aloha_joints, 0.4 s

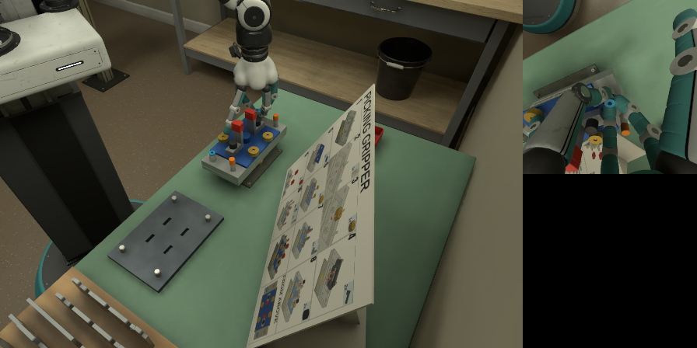R joints -59 43 97 0 40 26, 349 482 85, 0 0 -100, 84 55 0, 7, tips 0 -10 146, 101 -33 139, 7 9 147, -8 10 146, -101 -33 139. Torso joints 775. Base. Camera 961 76 636, -56 38 -73, 58 82 -2
[-1.028, 0.750, 1.696, 0.003, 0.691, 0.448, 0.04, 0.000, -0.010, 0.146, 0.101, -0.033, 0.139, 0.007, 0.009, 0.147, -0.008, 0.010, 0.146, -0.101, -0.033, 0.139, 0.775, 0.000, 0.000, 0.000]

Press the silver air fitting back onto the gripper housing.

[-1.027, 0.761, 1.695, 0.002, 0.684, 0.448, 0.09, 0.000, 0.018, 0.123, 0.090, -0.030, 0.145, -0.010, -0.015, 0.126, 0.009, -0.011, 0.126, -0.099, -0.032, 0.141, 0.775, 0.000, 0.000, 0.000]
